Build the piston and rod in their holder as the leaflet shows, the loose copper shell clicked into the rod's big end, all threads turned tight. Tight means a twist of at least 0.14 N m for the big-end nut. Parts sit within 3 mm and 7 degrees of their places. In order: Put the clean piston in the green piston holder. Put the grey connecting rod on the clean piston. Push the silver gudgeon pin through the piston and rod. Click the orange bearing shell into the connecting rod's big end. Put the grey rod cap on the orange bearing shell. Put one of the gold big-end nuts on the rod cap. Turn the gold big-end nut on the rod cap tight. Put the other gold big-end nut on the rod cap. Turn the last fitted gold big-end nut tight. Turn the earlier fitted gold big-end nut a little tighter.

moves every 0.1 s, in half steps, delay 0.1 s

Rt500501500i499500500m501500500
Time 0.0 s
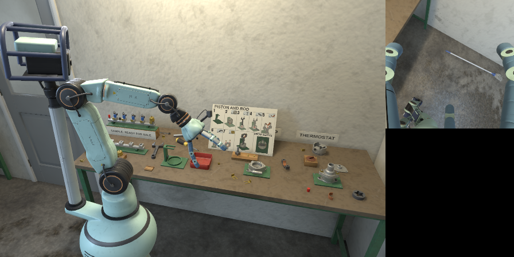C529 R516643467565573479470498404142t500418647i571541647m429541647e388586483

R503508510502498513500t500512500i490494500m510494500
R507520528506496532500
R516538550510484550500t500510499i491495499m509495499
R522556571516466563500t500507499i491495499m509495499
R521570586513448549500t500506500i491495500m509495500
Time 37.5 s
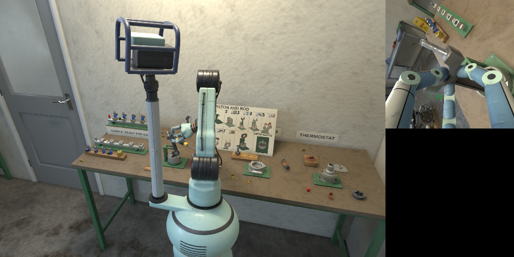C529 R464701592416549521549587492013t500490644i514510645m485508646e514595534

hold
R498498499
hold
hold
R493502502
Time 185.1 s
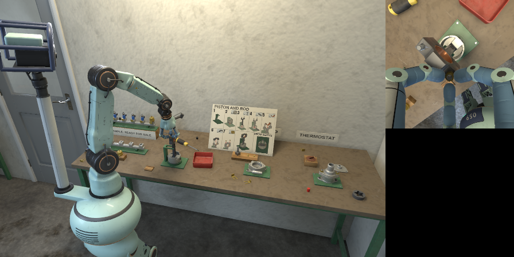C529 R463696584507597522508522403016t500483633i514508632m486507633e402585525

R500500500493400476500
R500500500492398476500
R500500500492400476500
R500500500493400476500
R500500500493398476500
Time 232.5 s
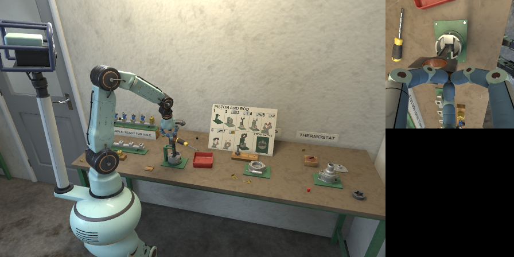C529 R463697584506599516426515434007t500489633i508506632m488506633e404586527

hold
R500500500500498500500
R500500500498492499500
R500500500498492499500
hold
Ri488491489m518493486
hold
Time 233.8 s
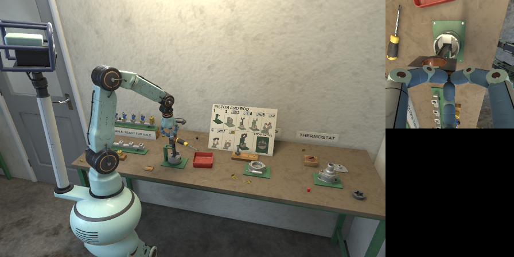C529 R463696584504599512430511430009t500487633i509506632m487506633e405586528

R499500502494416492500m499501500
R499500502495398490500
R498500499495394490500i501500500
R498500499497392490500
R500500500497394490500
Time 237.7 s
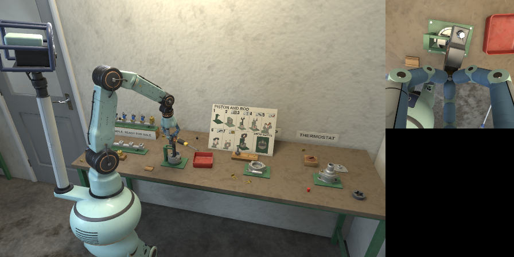C529 R463697584504600509578503438007t500488633i510507633m491505633e405587529

R502502501501528503500
R501502503501528503500
R501502503501526503500
R501502503501520503500
R501502503501512503500
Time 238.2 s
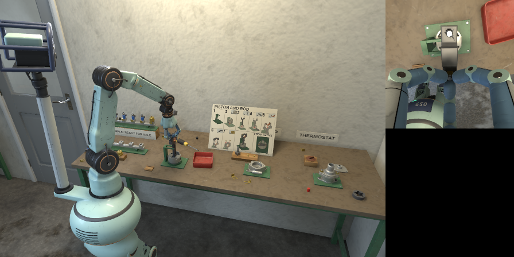C529 R463697584504599509561505421007t500488633i511507633m491505633e405587529

R502502501500510500500
R500500500500500500500
hold
hold
hold
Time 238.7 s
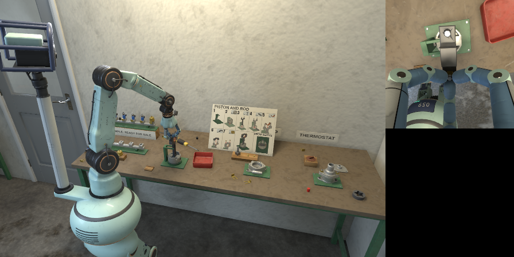C529 R463697584503599509559506419007t500488633i510507633m491505633e405587529

hold
Ri480486481m520489481
R501498503t500508494i489492492m511494492
R501496503t500499500i499500500m500500501
R501494503t500497500i502501500m498501500
R501496503499496497500t500495500i504502500m496502500
R499498502498472495500m496502499
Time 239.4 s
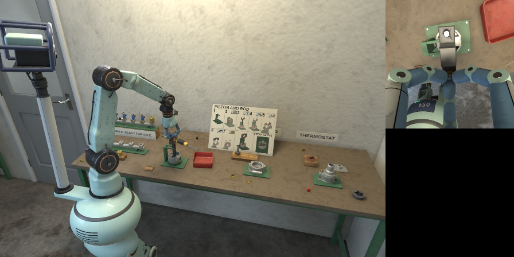C529 R463696584503599510559506419008t500487633i510507633m491505634e405587529

R500500500498450495500t500498500m496502500
R501506498499464497500i501500499
R501510498500486500500t500501499
Rm500501499
hold
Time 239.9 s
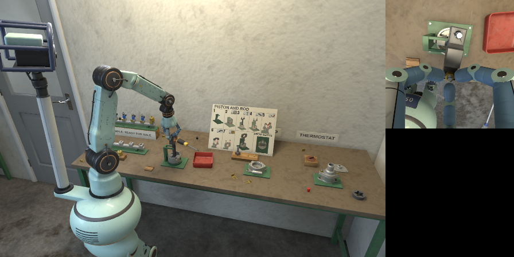C529 R463697584504600509578503437017t500483633i514508633m486508633e406587529

hold
R500500500501526503500
R500500500501548504500
R500500500501534503500
hold
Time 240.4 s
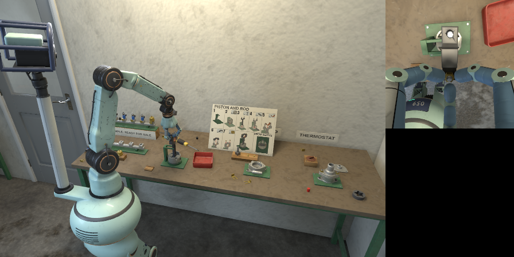C529 R463697584504600509563505422016t500484633i514508633m487508632e406587529

R500500500500502500500
hold
hold
Rt500505500i496497500m504497500
hold
Rt500505500i496497500
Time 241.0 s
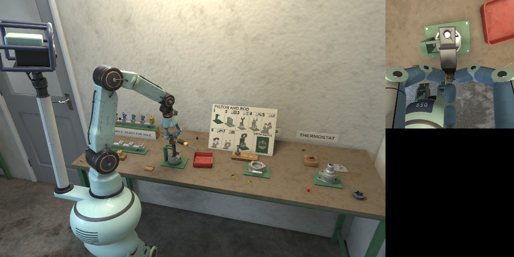C529 R463697584504600509561505421014t500485633i513508633m487508632e406587529

Rt500499500i495498500m504498500
Rt500502498i496498497m503498498
Rt500503497i495498496m504498496
Ri497498497
Rt500505498i496498497m505498497
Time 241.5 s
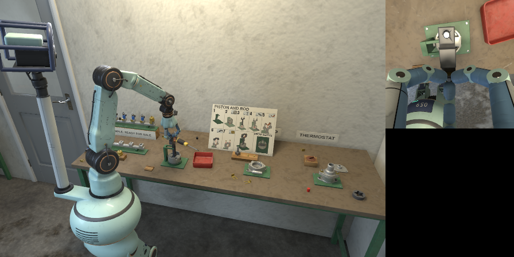C529 R463697584504600509561505421008t500487632i510506632m490505632e406587529

Ri495497496m506497496
Rt500505497i495496496m506496496
Rt500505497i494495495m507495495
Rt500506496i493495494m508495494
R500500500500502500500
R500500500500510500500t500507495i492494493m509494493
R500500500501518503500t500508495i491494493m510494493
R500500500501522503500i490493492m510493492
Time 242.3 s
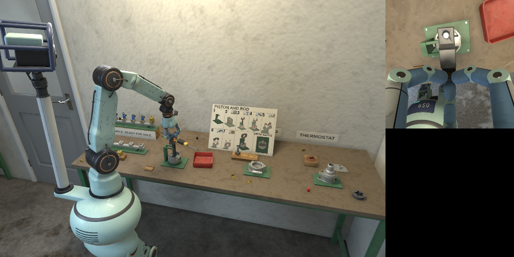C529 R463697584504600509557505418008t500488632i510506632m490506632e406587529

R500502500499524502500t500509494i489493491m511492491
R500502500499524502500i488493490
R502502501501522503500t500510493i487493490m512491490
R502502501501518503500t500511492i486493489m512490489
R500502500500512500500i485493488
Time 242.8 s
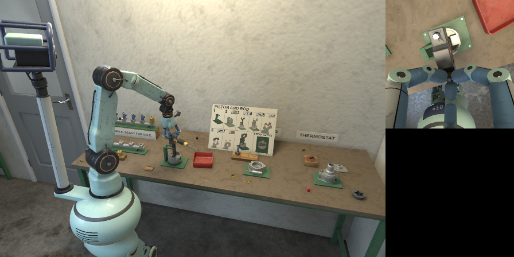C529 R463697584504600509539507408009t500487633i511505633m491507632e406587529

R500502500500508500500t500512491m513489487
R502502501500508500500i483493487m513488487
R502502501501510503500
R501502503501508503500t500514490i482492485m514487486
R500500500500498500500t500514489i481492484m515486485
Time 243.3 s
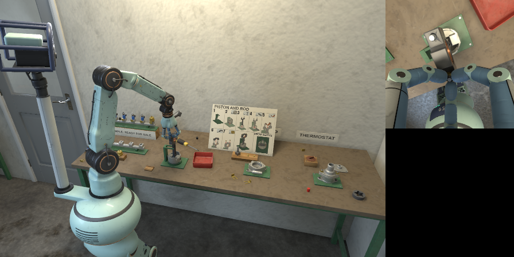C529 R463697584504600509531508405009t500487633i512505633m491508632e406587529

hold
Rt500515488i480492483m516485483
hold
Rt500516487i479491482m517484482
Rt500513490i482493486m515488486
R500500500505502498500t500505496i492497495m506494495
R500498500512502496500t500499500i501500500m499500500
R500494500514502496500t500497500i503502500m497502500
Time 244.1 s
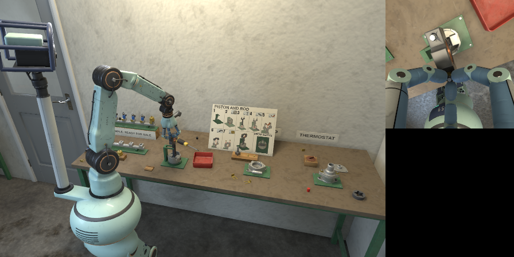C529 R463697584504599511533509406009t500487633i512505633m491507632e405586528

R501488498511500498500t500497500
R501484498507500498500m498501500
R498480499i500501500m498500500
R498456495i499501500m499499500
R497432490t500500499
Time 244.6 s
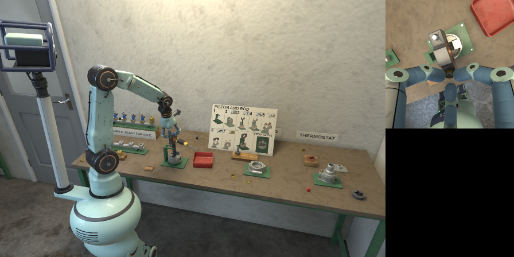C529 R463693584507598519533516407015t500484633i514506633m488509632e401585524

R497446490
hold
hold
R501500503
R497500503500498500500t500496500i504502500m496502500
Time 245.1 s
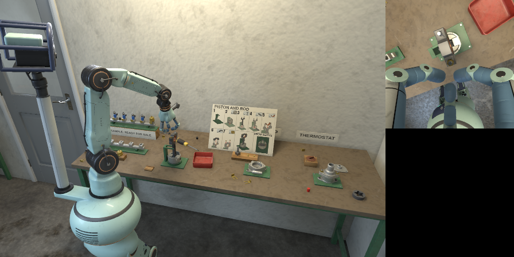C529 R462683582507598519533516407015t500484632i513507633m487508632e397584520

R479506512500484494500
R458514523501464485500i503502500
R430522537502442477500
R409530549504424472500
R400532556504414470500
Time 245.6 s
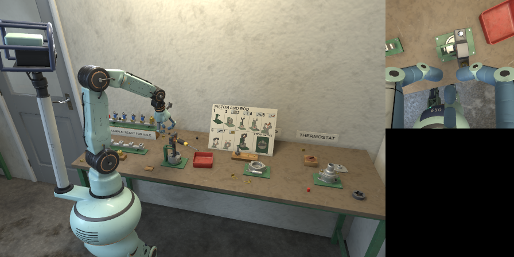C529 R453686588512597522557511419023t500480632i517509633m483510632e394583518

R397534557505410468500
R395534557504410470500
R395532557503410473500
R397532559500410475500
R397532559498412474500
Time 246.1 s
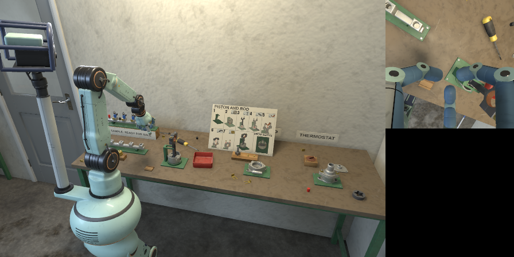C529 R425695604515592536599488489023t500480632i517509633m483510632e392583517

R394534560498412474500
R394534560498412474500
R396534561498414474500
R396534561498416476500
R395532563496418475500
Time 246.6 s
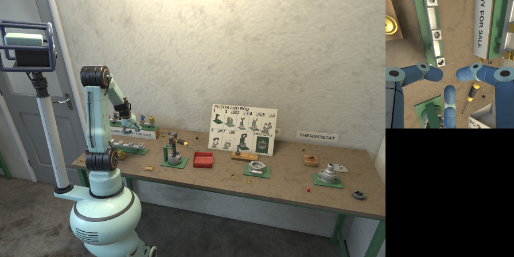C529 R397704621506590542569466564023t500480632i517509633m483510632e392586532

R395532563496418475500
R393534562493420476500
R393534562493424478500
R395532563490430481500
R395532563484434484500
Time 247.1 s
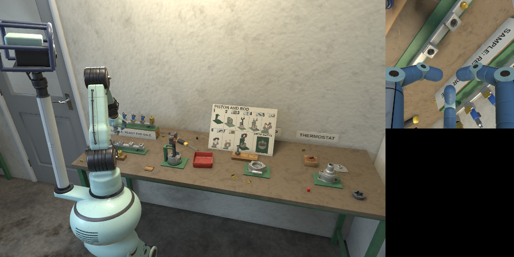C529 R368713638497593537498463593023t500480632i517509633m483510632e384595552

R395532563479436488500
R395530563475440491500
R397530564473440499500
R402530563471442505500
R414540552476448508500
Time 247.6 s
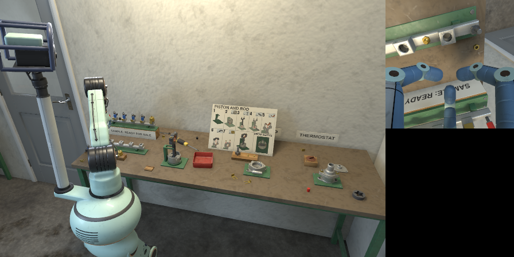C529 R339722654491599512442485580023t500480632i517509633m483510632e370616575

R431550539481458510500
R457550521490474509500
R481546506
R494528500
hold
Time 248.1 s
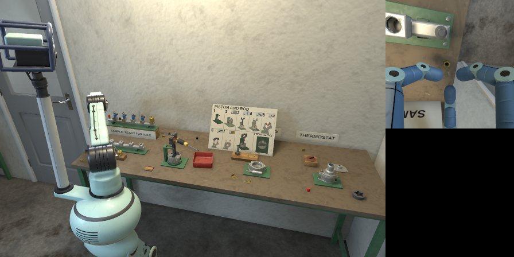C529 R323735662484598493420491559023t500480632i517509633m483510632e362643589

R501502503
R502500501
R502500501
R507500505501496498500
R514502509499490497500
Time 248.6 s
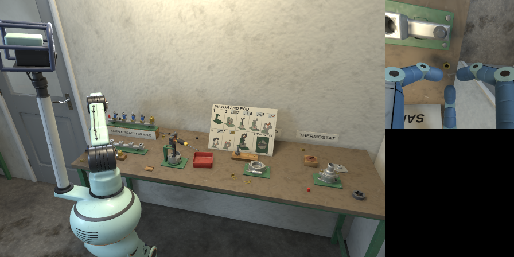C529 R323736662484598493420491560023t500480632i517509633m483510632e362644589

R510500508498492499500
R503500503500496500500
R500500500
hold
hold
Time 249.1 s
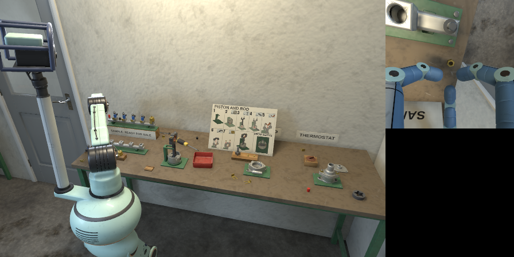C529 R325737663485599492417492555023t500480632i517509633m483510632e362646590

R496514499500504500500
R492530497500506500500
R492538497499506502500
R492538497
R495532496500502500500
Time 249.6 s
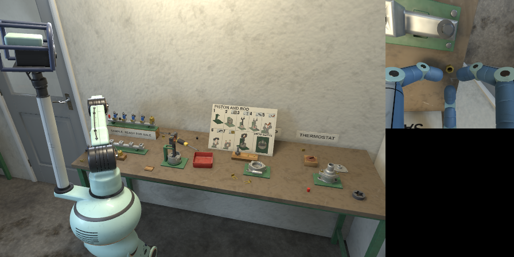C529 R324743663484598492419491558023t500480632i517509633m483510632e361648591

R497526497
R498516499
hold
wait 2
R500502500
R500506500
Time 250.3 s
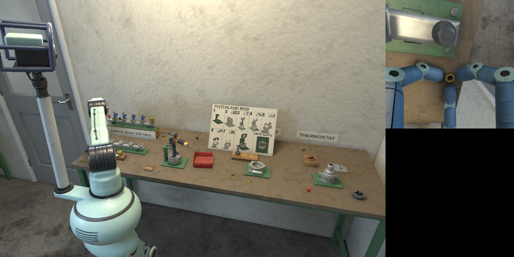C529 R323748662484598493419491559023t500480632i517509633m483510632e361651592

R500508500
R500508500
R500500500
Rt500500501
hold
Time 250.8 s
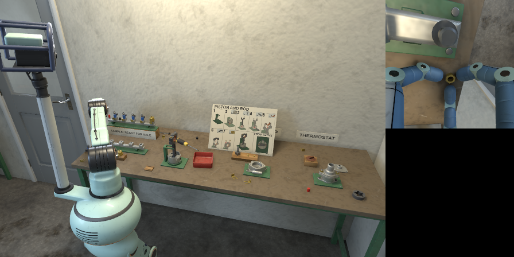C529 R323748663484598493419491559023t500480632i517509633m483510632e361651592

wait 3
Rt500505500i495498500m504497500
hold
Ri495497500m504497500
Rt500504500i495497499m504498500
Rt500504500i495497499m504498500
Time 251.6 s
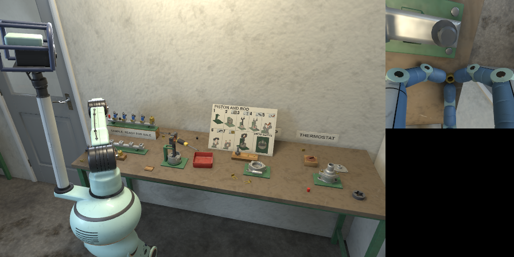C529 R323748663484598493419491559014t500485632i513508633m487508632e361651592

Rt500504500i495497500m504498500
Rt500500499i498499499m502499499
Rt500502497i496497496m504497496
hold
Ri497498497m504498497
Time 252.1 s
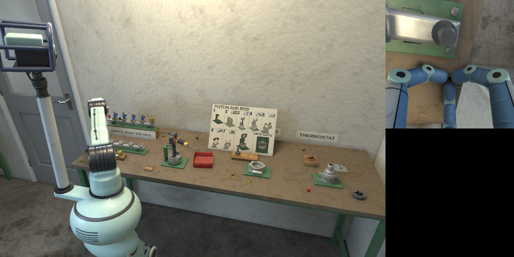C529 R323748663484598493419491559008t500487632i509506632m489506633e361651592

Ri496498497
Rt500503498m505498497
Rt500504498i495497496m506497496
R502490501
R506464502
R509440503
R511428504
